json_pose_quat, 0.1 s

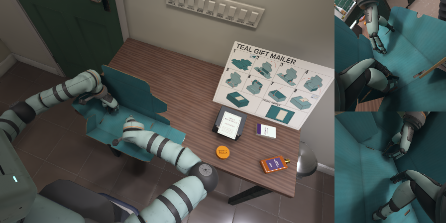R 489 -43 815, -1 -1 -100, 81 59 -1, 81, tips 13 -11 103, 18 89 104, 3 90 105. L 540 97 823, -4 25 -97, -15 96 25, 0, tips 16 -34 103, 16 -44 103, 4 -45 103. Base. Camera 176 -320 1686, 46 17 -87, 37 -93 2
{"right": {"position": [0.489, -0.043, 0.815], "rotation": [0.000, 0.453, 0.891, -0.007], "gripper": 0.081, "thumb": [0.013, -0.011, 0.103], "index": [0.018, 0.089, 0.104], "middle": [0.003, 0.090, 0.105]}, "left": {"position": [0.540, 0.097, 0.823], "rotation": [0.009, 0.076, -0.989, -0.127], "gripper": 0.000, "thumb": [0.016, -0.034, 0.103], "index": [0.016, -0.044, 0.103], "middle": [0.004, -0.045, 0.103]}, "base": [0.000, 0.000, 0.000]}

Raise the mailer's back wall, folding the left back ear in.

{"right": {"position": [0.489, -0.045, 0.805], "rotation": [-0.012, 0.454, 0.891, -0.025], "thumb": [0.013, -0.010, 0.103], "index": [0.018, 0.090, 0.104], "middle": [0.003, 0.083, 0.107]}, "left": {"position": [0.542, 0.098, 0.807], "rotation": [0.012, 0.077, -0.988, -0.130], "thumb": [0.017, -0.055, 0.093], "index": [0.017, -0.034, 0.099], "middle": [0.004, -0.043, 0.103]}}
